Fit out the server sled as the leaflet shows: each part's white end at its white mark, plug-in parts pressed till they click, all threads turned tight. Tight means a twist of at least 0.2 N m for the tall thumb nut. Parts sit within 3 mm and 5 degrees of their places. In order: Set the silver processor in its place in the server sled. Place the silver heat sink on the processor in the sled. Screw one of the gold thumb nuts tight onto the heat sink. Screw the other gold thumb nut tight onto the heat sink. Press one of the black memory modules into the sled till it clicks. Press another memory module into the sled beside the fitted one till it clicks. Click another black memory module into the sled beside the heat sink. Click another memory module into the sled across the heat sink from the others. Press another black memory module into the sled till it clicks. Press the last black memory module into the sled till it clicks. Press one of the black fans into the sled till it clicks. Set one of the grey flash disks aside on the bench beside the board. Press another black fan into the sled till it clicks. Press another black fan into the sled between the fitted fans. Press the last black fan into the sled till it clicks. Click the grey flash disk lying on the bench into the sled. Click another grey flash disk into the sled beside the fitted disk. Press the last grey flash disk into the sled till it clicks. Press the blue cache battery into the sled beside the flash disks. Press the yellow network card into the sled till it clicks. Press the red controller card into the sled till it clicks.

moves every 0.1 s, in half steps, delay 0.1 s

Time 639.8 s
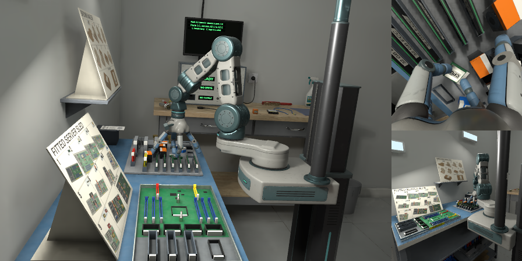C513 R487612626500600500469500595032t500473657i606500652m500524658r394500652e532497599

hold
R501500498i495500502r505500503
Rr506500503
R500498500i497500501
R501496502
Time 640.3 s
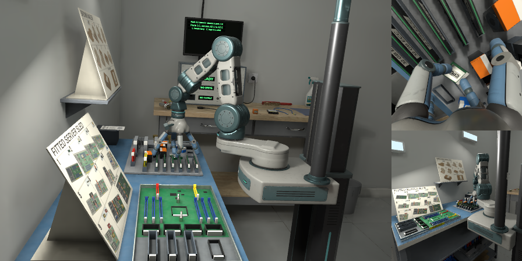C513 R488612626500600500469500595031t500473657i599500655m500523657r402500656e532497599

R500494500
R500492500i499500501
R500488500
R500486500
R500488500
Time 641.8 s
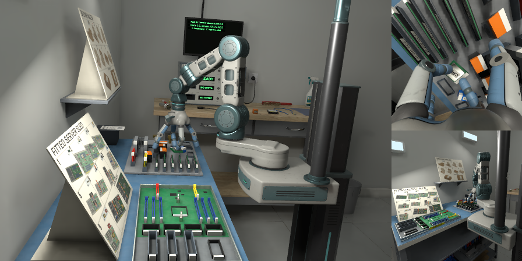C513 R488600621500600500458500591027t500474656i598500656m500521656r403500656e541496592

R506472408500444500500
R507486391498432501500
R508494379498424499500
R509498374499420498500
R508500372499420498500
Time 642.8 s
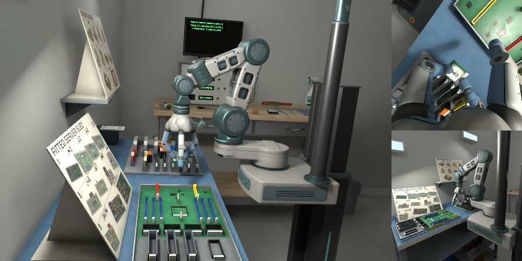C513 R493596557500600501403500474027t500474656i598500656m500521656r403500656e553498580

R509500374500420500500
R508498372500420500500
R508498372498420501500
R509500374498422501500
R509502376498422501500
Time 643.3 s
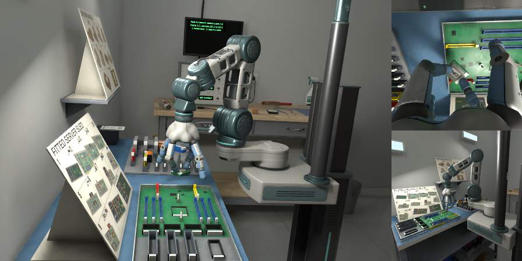C513 R495596527499600501441500419027t500474656i598500656m500521656r403500656e544496571

R508508381498424499500
R507520391498432499500
R505538411498444501500
R503550432498458501500
R503546460498474501500
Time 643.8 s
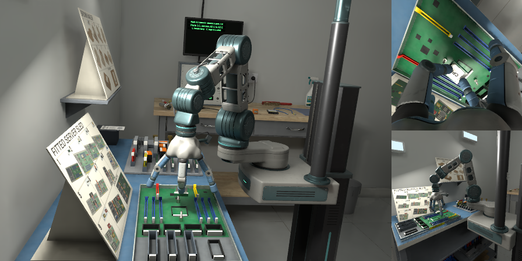C513 R498604497499600500503500400027t500474656i598500656m500521656r403500656e532498547

R501530481498488501500
R500514494498496501500
hold
R499500502
hold
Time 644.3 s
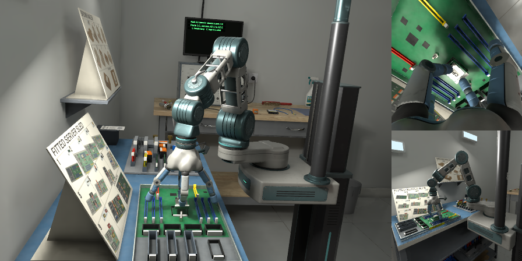C513 R498608494499600499509499400027t500474656i598500656m500521656r403500656e530500543

hold
hold
R497504497
R494510495501500502500
R495516497
R498516499
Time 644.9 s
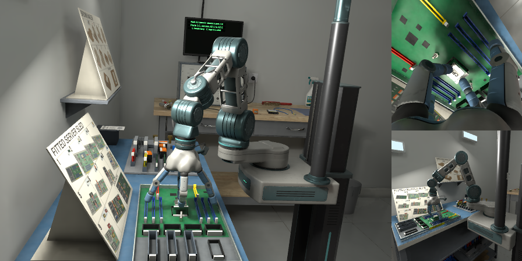C513 R497609493499600499508500400027t500474656i598500656m500521656r403500656e529500541

R500512500
R500506500
R500502500
R498502501
R500502500
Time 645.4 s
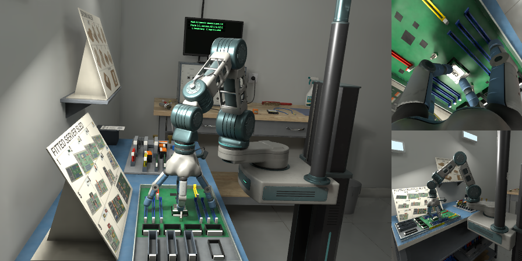C513 R497612493498600500509500400027t500474656i598500656m500521656r403500656e528501540

R502500501
hold
R501500502
R500502500
R499502498
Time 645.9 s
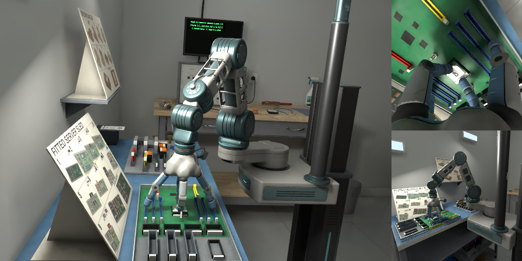C513 R497612493498600499509500400027t500474656i598500656m500521656r403500656e528501540

hold
R500502500
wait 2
R500504500m500488495r499500500
Rt500504499i507500496m500493497r493500496
Rt500499500i518500489m500502499r485500491
Rt500497501i518500489m500508501r479500486
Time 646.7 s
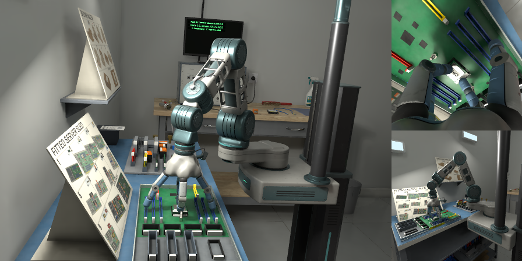C513 R497612493498600500508500400027t500474656i601500654m500521656r399500654e528501540

Rt500496501i514500490m500510501r485500490
R500502500t500495502i512500490m500507502r489500492
Rm500503501r493500494
R501496502t500495502r494500495
R501492502t500495502
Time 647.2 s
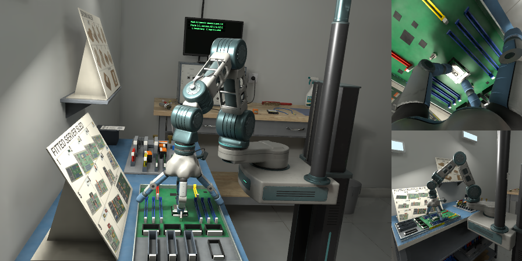C513 R497612493498600500509500400038t500473656i621500640m500529658r380500641e528501540

Rt500498501
Rt500501500
Rt500502499
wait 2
R500492500
R500486500
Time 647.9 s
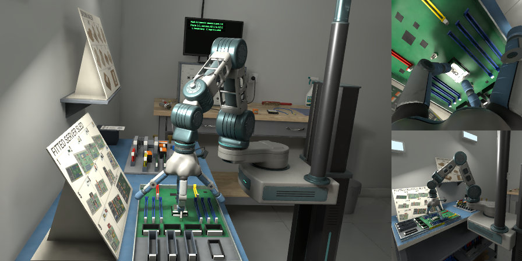C513 R497611493498600500508500400040t500470657i623500638m500530658r376500638e529500541

R500480500
R500476500
R500476500
R500478500
R498484501
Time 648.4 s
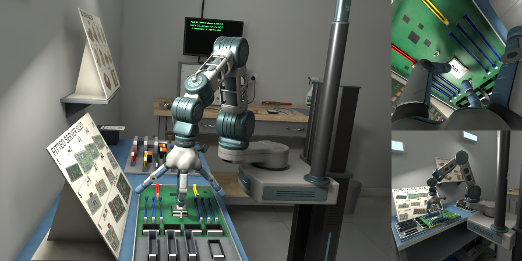C513 R497605493498600499508500400040t500470657i623500638m500529658r376500638e531499544

R498488501
hold
R500498500
hold
hold
Rt500497502i499500502m500503501r502500502
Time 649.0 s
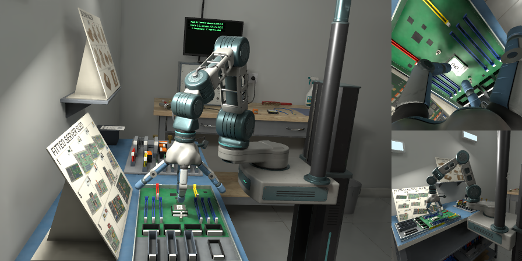C513 R497603493498600499508500400040t500470657i623500638m500529658r376500638e531499544

Rt500482505i492500507m500518505r509500507
Rt500459505i481500514m500541505r519500514
Rt500451500i474500516m500555499r526500516
Rt500456495i478500513m500547495r522500513
Ri486500507r514500507
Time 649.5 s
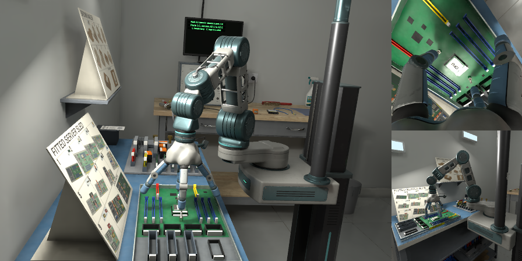C513 R497603493498600499508500400145t500417661i600500655m500581661r400500654e531499544

hold
hold
hold
R497488511500504500500t500512499i488500500m500489499r513500500
R493476525500510500500i488500500
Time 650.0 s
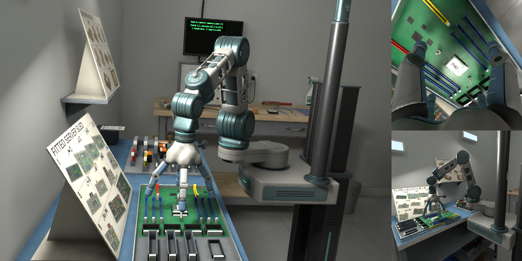C513 R497602494498600500507500400160t500410658i591500658m500591658r409500658e531499545

R486462550500520500500t500510499i489500499m500489499r511500499
R479454571500528500500t500511500i490500500m500489500r511500500
R472462596500538500500t500512500i489500500m500488500r512500500
R465480615500544500500t500512500i488500500m500488500r512500500
R462494624499548498500t500511500i489500500m500488500r512500500
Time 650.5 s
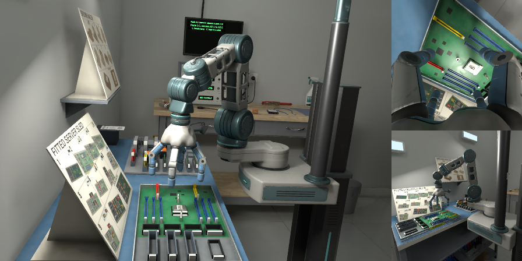C513 R490593515498600499479499402123t500430658i572500658m500572658r429500658e536496562

R461498628501548498500t500512500i489500500m500488500r512500500
R461500628502550499500t500505500i489500500m500490500r505500500
R463500628502550499500t500505500i496500500m500495500r505500500
R463500628502550499500t500502500i496500500m500497500r504500500
R461500628500550500500t500503500i496500500m500496500r505500500
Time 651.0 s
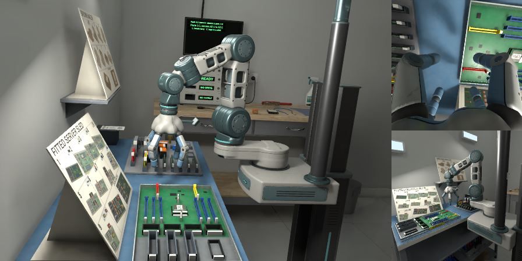C513 R479593549499600500437499422100t500441658i561500658m500560658r439500658e539496576

R460500627500550500500t500501500i497500500m500498500r502500500
R461500628502550499500t500504500i495500500m500494500r505500500
R461500628502550499500t500499500i500500499m500501500r501500500
R462502626500550500500t500499500i501500500m500501500r499500500
R462502626500550500500r498500500
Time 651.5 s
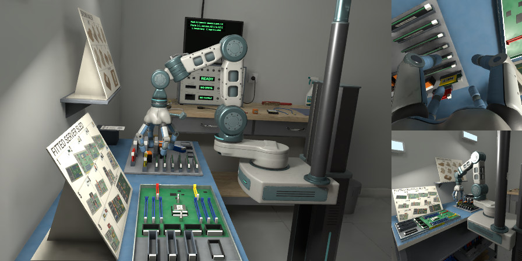C513 R469593583500600500409500459096t500442658i557500657m500557658r443500658e533496585

R461500628500548500500
R461500628500548500500
R463500628500550500500
R462500626502550501500
R462500626502550501500
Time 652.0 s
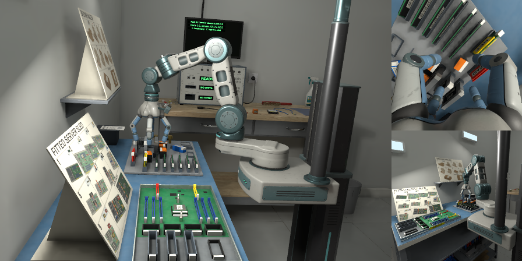C513 R458593618501600499400501505097t500442658i558500658m500558658r442500658e521500598

R460500627502550501500
R461502628501550502500
R461502628501550502500
R462502626501548502500
R463512615502544501500
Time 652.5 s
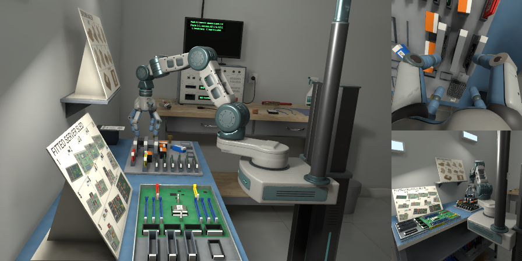C513 R448594649500600499411501545097t500442658i558500658m500558658r442500658e510508612

R468524603502540501500
R474542581502532501500
R482554558501522502500
R486546531501512502500
R491530513502506501500
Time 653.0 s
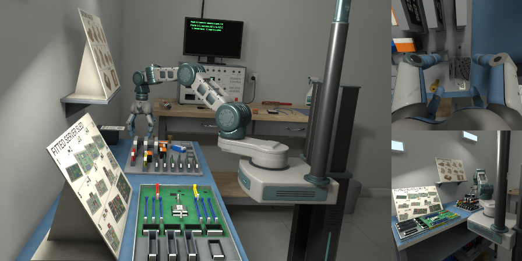C513 R442604672501600499429501570097t500442658i558500658m500558658r442500658e499528630

R496514501
hold
hold
hold
R498506499500498500500
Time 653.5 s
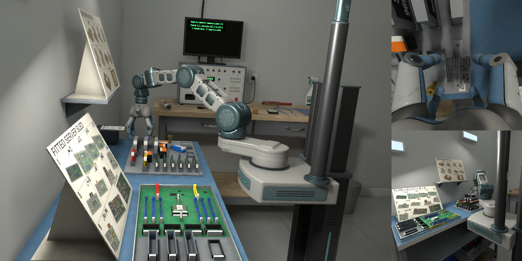C513 R441606672500600500430500571097t500442658i558500658m500558658r442500658e498528630

R496514499
R496520499500498500500
R498522499
R499518498
R500512500
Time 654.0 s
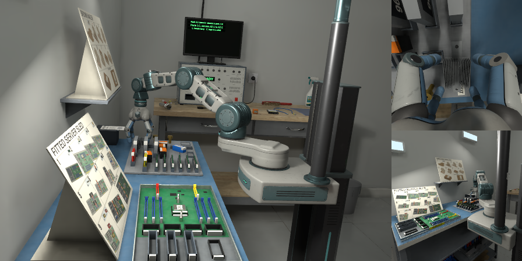C513 R440611672500600500429500570097t500442658i558500658m500558658r442500658e497530630

hold
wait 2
Rt500505500i495500500m500495500r505500500
hold
Rt500505500i495500500m500495500r505500500
Rt500505500i495500500m500495500r505500500
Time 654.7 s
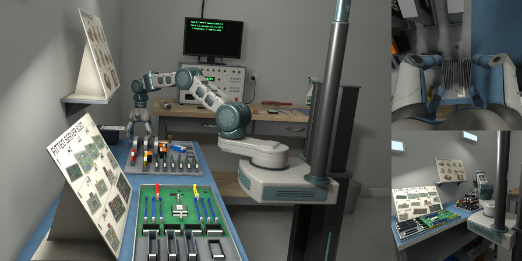C513 R440611672500600500429500570088t500447658i554500658m500554658r446500658e497530631

Rt500505500i495500500m500495500r505500500
Rt500500499i500500499m500499500r501500500
Rt500507498i488500498m500488498r512500498
Rt500516496i475500494m500476494r524500494
Rt500522495i466500490m500467490r533500490
Ri468500491
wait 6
R500486500
R500472500
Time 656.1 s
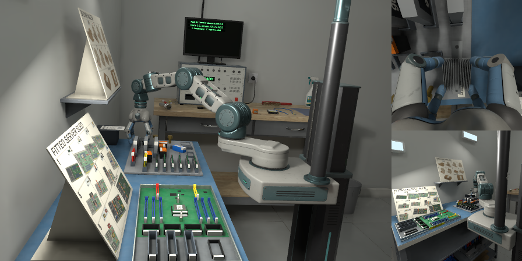C513 R440611672500600500429500570080t500451657i550500657m500550657r450500657e497530630

R500450500
R501432498
R502424493501500502500
R506428486501500504500
R511448467500498500500
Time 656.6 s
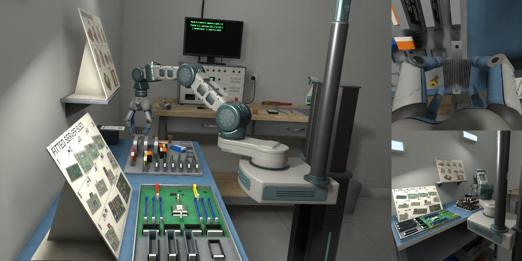C513 R441594671499600501429499570080t500451657i550500657m500550657r450500657e500524628

R517468445499498496500
R523486416
R532494397499498498500
R536496383
R539498378e549444427
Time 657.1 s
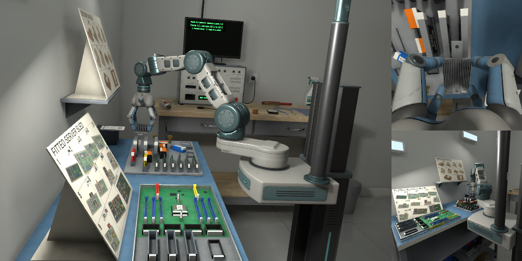C513 R447590651500600500428500569080t500451657i550500657m500550657r450500657e506512616

R540498375498498499500
R540498375
R540498373499498498500
R540500373499498498500
R540498375
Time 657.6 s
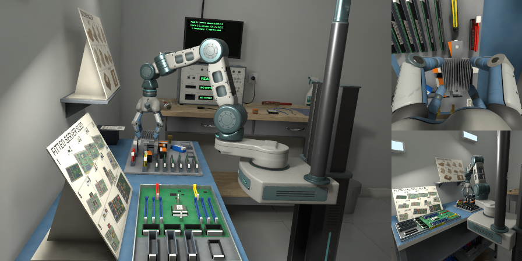C513 R459590614500600501426499568080t500451657i550500657m500550657r450500657e522499592

R538498376498498499500
R538498374498496499500
R538498374
R538498376499498498500
R538498376
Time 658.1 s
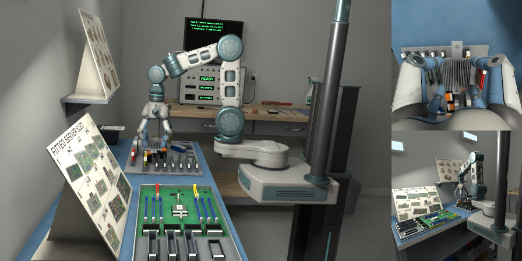C513 R470590581500600500425500566080t500451657i550500657m500550657r450500657e536496577

R538498376500498500500
R538498376
R538498374498496499500
R538498374
R538498376
